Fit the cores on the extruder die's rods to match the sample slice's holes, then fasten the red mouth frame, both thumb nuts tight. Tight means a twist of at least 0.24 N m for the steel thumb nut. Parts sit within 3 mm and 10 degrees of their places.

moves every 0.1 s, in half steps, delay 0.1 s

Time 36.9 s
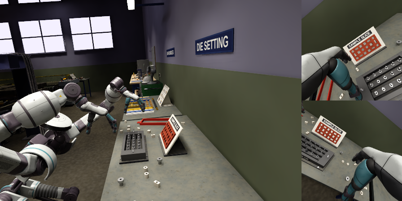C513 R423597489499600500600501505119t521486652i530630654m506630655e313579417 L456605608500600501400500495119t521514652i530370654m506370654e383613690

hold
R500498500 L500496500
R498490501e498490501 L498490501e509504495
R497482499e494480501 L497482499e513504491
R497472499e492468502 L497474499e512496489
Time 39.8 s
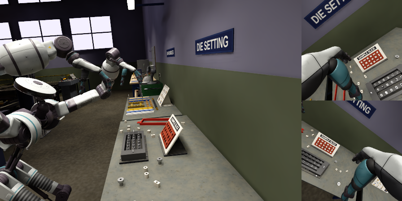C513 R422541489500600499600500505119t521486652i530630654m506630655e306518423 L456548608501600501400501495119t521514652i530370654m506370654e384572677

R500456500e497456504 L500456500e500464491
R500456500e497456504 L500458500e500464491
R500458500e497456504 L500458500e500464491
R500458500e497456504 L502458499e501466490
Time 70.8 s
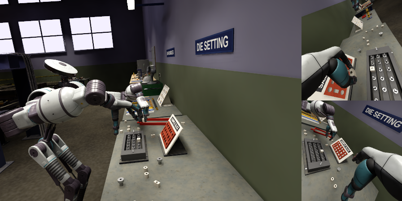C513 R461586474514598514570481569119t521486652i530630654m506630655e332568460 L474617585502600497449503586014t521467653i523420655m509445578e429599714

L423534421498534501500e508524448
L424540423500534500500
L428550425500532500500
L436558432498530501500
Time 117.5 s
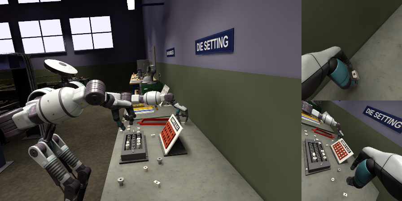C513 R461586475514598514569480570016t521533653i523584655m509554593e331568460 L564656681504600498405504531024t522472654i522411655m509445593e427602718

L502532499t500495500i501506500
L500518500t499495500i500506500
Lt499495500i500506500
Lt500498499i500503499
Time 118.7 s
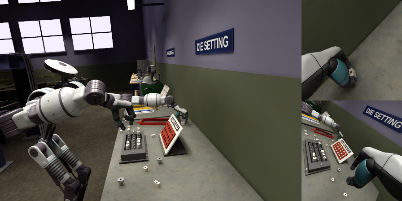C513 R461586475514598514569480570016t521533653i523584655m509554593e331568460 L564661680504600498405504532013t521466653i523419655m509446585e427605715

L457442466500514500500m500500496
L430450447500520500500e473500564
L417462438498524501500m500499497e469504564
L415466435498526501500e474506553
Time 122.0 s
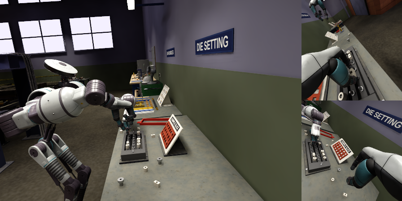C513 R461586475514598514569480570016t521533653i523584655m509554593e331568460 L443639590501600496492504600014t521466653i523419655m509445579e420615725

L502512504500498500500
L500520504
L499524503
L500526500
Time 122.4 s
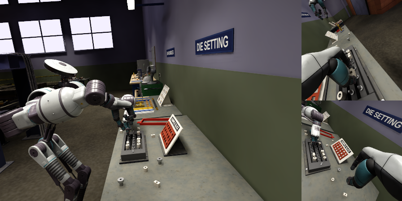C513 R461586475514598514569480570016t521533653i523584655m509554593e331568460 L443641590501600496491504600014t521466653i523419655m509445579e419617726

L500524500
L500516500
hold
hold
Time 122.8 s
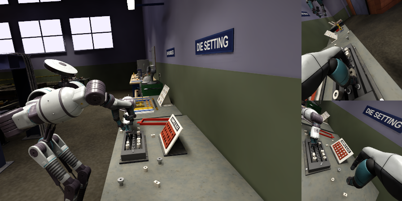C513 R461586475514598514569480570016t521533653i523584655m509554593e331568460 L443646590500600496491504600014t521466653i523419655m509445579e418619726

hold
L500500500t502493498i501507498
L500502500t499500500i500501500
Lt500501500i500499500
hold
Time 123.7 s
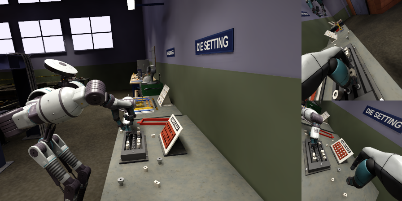C513 R461586475514598514569480570016t521533653i523584655m509554593e331568460 L443647590501600496491504600017t521468654i523416655m509445579e418619726

Lt500503500m500502509
L500496500t500501500i500500499m500501509
L500474500t500503500i500499500m499500506
L498448505i500499500e511470503
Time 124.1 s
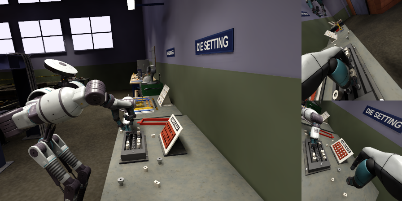C513 R461586475514598514569480570016t521533653i523584655m509554593e331568460 L443646590501600496491504600020t521470653i522413655m509447588e418619726

L486440533500502500500t501501500m500499503
L473448564501506502500
L464470590499508503500
L461490601498508501500
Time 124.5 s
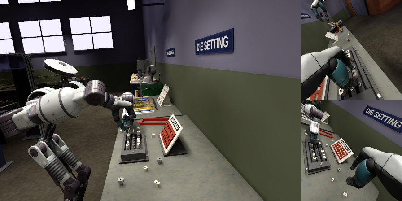C513 R461587475514598514569480570016t521533653i523584655m509554593e331568460 L440636597501600496493504600023t522472653i522412655m509446592e418613732

L457508602500506500500
L457516602501506502500e434486597
L458520600501508502500e429482595
L460526599501508502500e421482590
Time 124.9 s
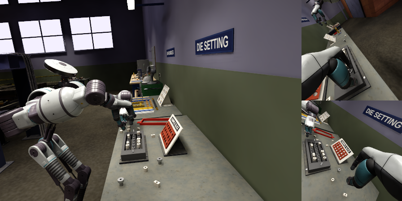C513 R461586475514598514569480570016t521533653i523584655m509554593e331568460 L432635618501600495498505600023t522472653i522412655m509445593e405611752

L460530599501508502500e417478586
L460536599502508504500
L461540596502508504500
L464546590501506502500
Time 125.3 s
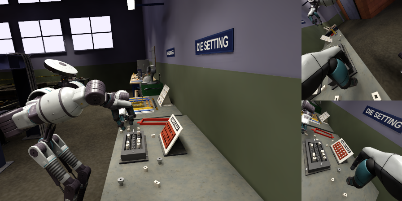C513 R461586475514598514569480570016t521533653i523584655m509554593e331568460 L423642639500600496504504600023t522472653i522412655m509445593e388606771

L468554572501506502500
L479554550
L489538526501502502500
L498520508
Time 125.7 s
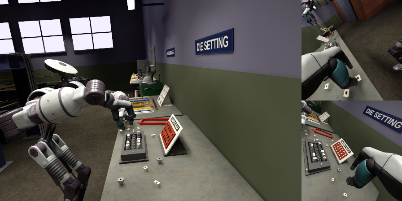C513 R460586475514598514569480570016t521533653i523584655m509554593e331568460 L417652655500600496508504600023t522472653i522412655m509445593e373602783

hold
hold
hold
L501516502500502500500t500498500i500502500
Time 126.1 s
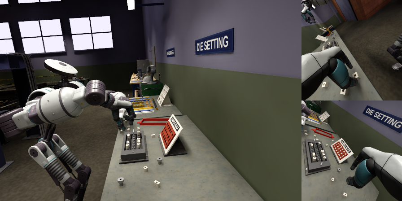C513 R461586475514598514569480570016t521533653i523584655m509554593e331568460 L417654656499600496508504600023t522472653i522412655m509445593e372602783

L501534502t500495500i501505500
L501540502t500495500
L500532500t499495500i500505500
L500518500t499496500i500505500
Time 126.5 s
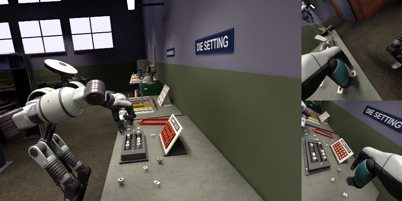C513 R461586475514598514569480570016t521533653i523584655m509554593e331568460 L417660656499600496509504600017t522468653i523416655m509445593e371604783

Lt500496500i500505500
Lt500496500i501505500
Lt500496500i501505500
Lt500498499i500502499
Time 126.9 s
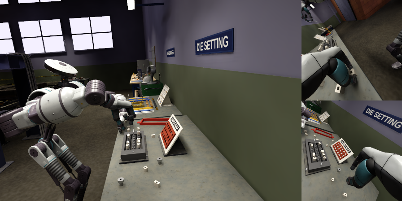C513 R461586475514598514569480570016t521533653i523584655m509554593e331568460 L417662656499600496509504600010t521464653i523421655m509445593e371604783

Lt501493498i501507498m500500498
Lt501488496i501512496m500501496
Lt501486496i502513496
Li502513496m500500496
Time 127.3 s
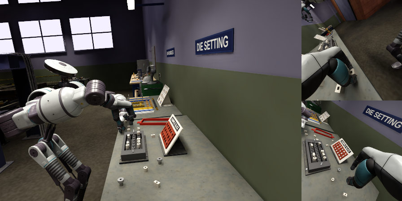C513 R461586475514598514569480570016t521533653i523584655m509554593e331568460 L417662656499600496509504600008t521462653i523423655m509446591e371604783

Lm500500496
L502496499m500500496
L503474496t502487497m500500496e507488501
L505450488e516484496
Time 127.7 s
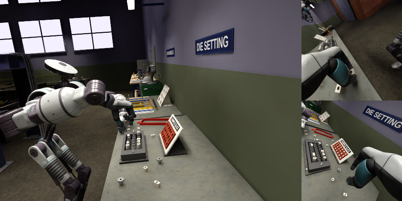C513 R461586475514598514569480570016t521533653i523584655m509554593e331568460 L417662656499600496509504600007t521462653i524423654m509446586e371604783

L512436464500498500500m500500496
L523436438500496500500
L532444419500496500500m500499497
L538452409500496500500
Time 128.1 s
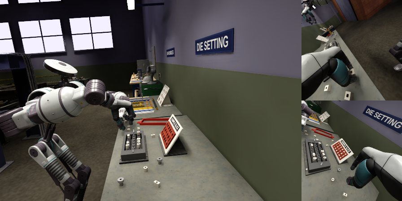C513 R460586475514598514569480570016t521533653i523584655m509554593e331568460 L420650649499600496507504600007t521462653i524423654m509446581e379604778

L538462407500496500500
L538468407500496500500e585520418
L537472405500494500500e580514416
L536474403499494498500e575512412
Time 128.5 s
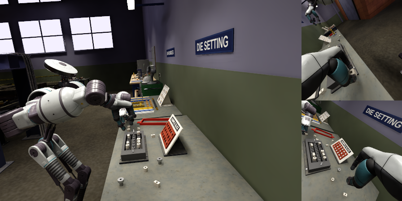C513 R461587475514598514569481570016t521533653i523584655m509554593e331568460 L428642629499600496504504600008t521462653i524423654m509445580e397611762

L538478402499496498500e570512410
L538480402499496498500e564508409
L538482402499496498500e559504407
L538486402499494498500e554502407
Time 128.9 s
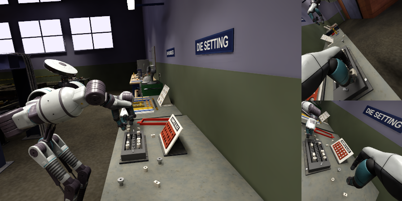C513 R461586475514598514569481570016t521533653i523584655m509554593e331568460 L435637609499600496501504600008t521462653i524423654m509445580e412613742

L538490402499494498500e549500405
L540490401499496498500e543498407
L540494401499496498500e538496407
L540500401499494498500
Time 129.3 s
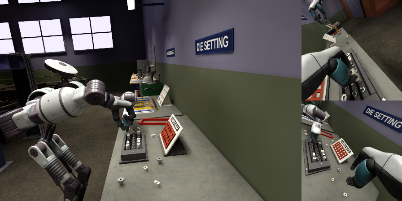C513 R461586475514598514569480570016t521533653i523584655m509554593e331568460 L443634587499600497498503600008t521462653i524423654m509445580e423612721

L540504401498494496500
L537510405498496496500
L533524421499496498500
L525532441
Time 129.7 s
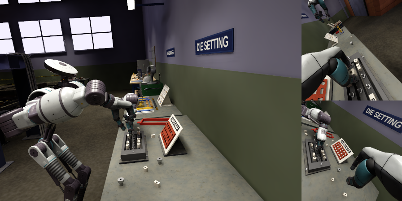C513 R461586475514598514569480570016t521533653i523584655m509554593e331568460 L451634566499600497494503600008t521462653i524423654m509445580e429612700

L515526469
L504514491
hold
L500504504499498498500
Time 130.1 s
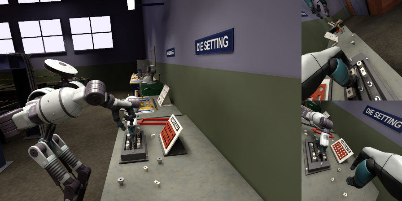C513 R461587475514598514569480570016t521533653i523584655m509554593e331568460 L455639558499600497493503600008t521462653i524423654m509445580e429614692

L501502502
hold
L500502500
L501506502500498500500
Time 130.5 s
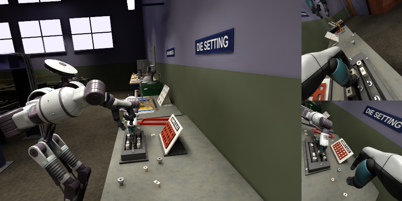C513 R461586475514598514569480570016t521533653i523584655m509554593e331568460 L455639558500600496492504600008t521462653i524423654m509445580e429614693

L502512504500494500500
L501514502
L500516500
L500516500e498502505
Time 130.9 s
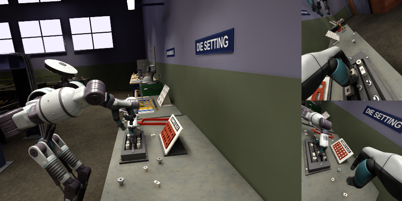C513 R461586475514598514569480570016t521533653i523584655m509554593e331568460 L455642559500600496490504599008t521462653i524423654m509445580e429615693

L500518500
L501516502
L498516501
L500510500
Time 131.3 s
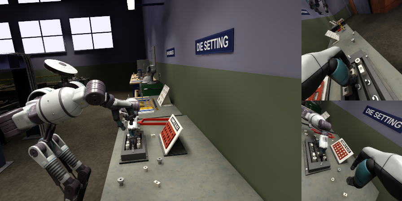C513 R461586475514598514569480570016t521533653i523584655m509554593e331568460 L455645558500600496490504599008t521462653i524423654m509445580e428616694

L500506500
hold
hold
Lt502490497i501510497m500500499
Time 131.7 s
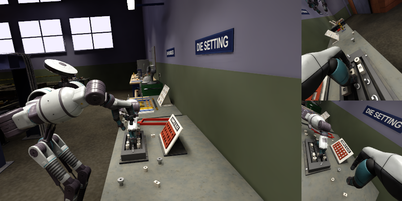C513 R461586475514598514569480570016t521533653i523584655m509554593e331568460 L455646558500600496490504599007t521462653i523423654m509445580e428617694

L501502502t501497499i501503499
Lt500501500i500499500m500500501
Lm500500501
Lt500501500
Lt500501500i499500500
Lt500503500i499498500
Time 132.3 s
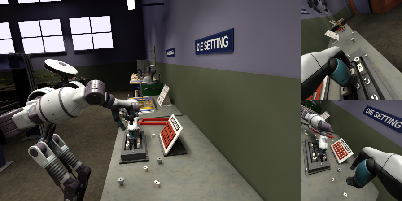C513 R461586475514598514569480570016t521533653i523584655m509554593e331568460 L455647559500600496490504599010t521463653i523420655m509445580e428617694

Lt500503500i500497500
hold
hold
L500472500t500502500m500501506
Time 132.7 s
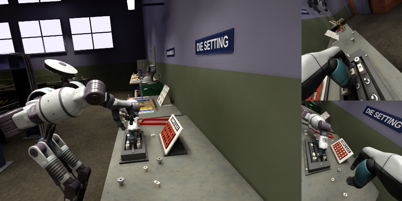C513 R461586475514598514569480570016t521533653i523584655m509554593e331568460 L455647559500600496490504599014t521466653i523418655m509445580e428617694

L502444504t500505500i499496500m500500507
L518432529500494500500t500505500i499495500m500500507
L538440559500490500500m499500507
L553458581500488500500m500501505e497472563
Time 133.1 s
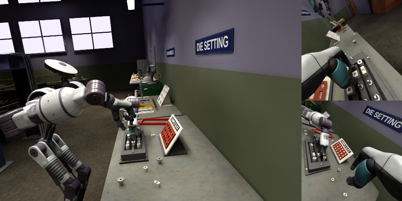C513 R461586475514598514569480570016t521533653i523584655m509554593e331568460 L456638561501600496488504599020t521470653i522414655m509445587e429613695

L560476590500486500500m500500504e491480568
L562490594500486500500m500500502e487490568
L562500594501486502500e483496566
L562504594501486502500e482496564
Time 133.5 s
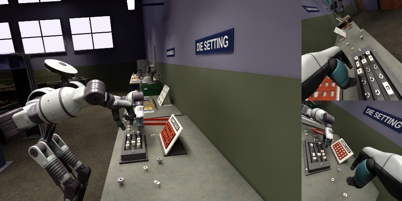C513 R461586475514598514569480570016t521533653i523584655m509554593e331568460 L469631579501600496478504598022t521471653i522412655m509446592e428609709

L562506594500486500500e480494561
L562510594500486500500e478498557
L562510594500486500500e478496553
L561518592502486499500e479498550
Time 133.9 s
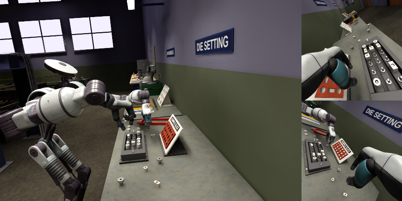C513 R461586475514598514569480570016t521533653i523584655m509554593e331568460 L482632599501600496468505595022t521471653i522412655m509446593e424608722

L561518592502486499500
L561520592500486500500
L561518592500486500500
L561522592502486499500
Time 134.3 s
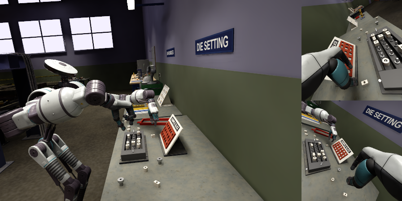C513 R461586475514598514569480570016t521533653i523584655m509554593e331568460 L495636618501600496459504591022t521471653i522412655m509446593e419608732

L559526593502484499500e483496532
L558528591500484500500e484496529
L560530590500486500500e486500524
L558536587502486499500e487504518
